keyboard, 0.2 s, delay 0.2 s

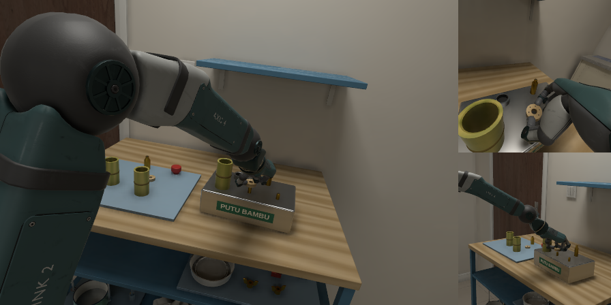R 102 355 661, -21 87 44, 90 0 43, 15, tips 17 25 107, 17 67 108, 6 45 63. Camera 458, 4 37 93, 99 -12 0

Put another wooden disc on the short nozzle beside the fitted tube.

> e1 j1 x15
